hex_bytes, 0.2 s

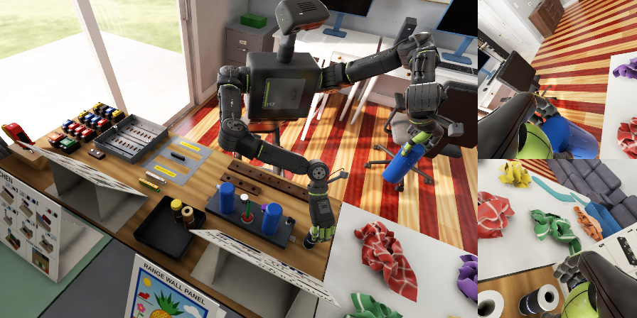R 319 757 404, 0 100 0, 26 1 -96, 55, tips 15 12 124, 21 82 125, 4 82 125, -12 82 122, -28 84 110. L 569 491 529, -1 100 0, -96 -1 -28, 51, tips 15 -15 124, 20 -81 126, 4 -82 125, -12 -74 122, -28 -77 109. Base. Camera 891, 4 72 69, 100 -5 0

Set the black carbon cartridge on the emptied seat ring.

7FE7F994B8008008006EE8008008008008008008008008008008008008008008008008008008008008009DE800800800800800800800800800800800800800800800800800800
